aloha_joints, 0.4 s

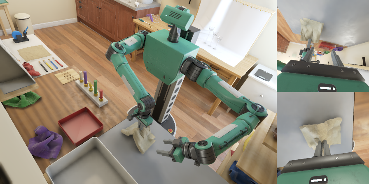R joints 100 -16 -108 69 -73 75 -97, 523 233 897, -1 0 -100, -3 -100 0, 6. L joints 103 77 -107 90 141 -70 102, 579 422 998, 15 -75 -65, 98 19 0, 60. Torso joints 580. Base. Camera 1036 571 1727, -58 -46 -67, -71 69 14
[1.802, 1.337, -1.862, 1.565, 2.459, -1.214, 1.789, 0.54, 1.741, -0.279, -1.879, 1.197, -1.277, 1.305, -1.697, 0.06, 0.580, 0.000, 0.000, 0.000]

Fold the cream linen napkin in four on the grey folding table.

[1.802, 1.337, -1.862, 1.565, 2.459, -1.214, 1.789, 0.54, 1.799, -0.272, -1.829, 1.199, -1.246, 1.364, -1.700, 0.05, 0.580, 0.000, 0.000, 0.000]
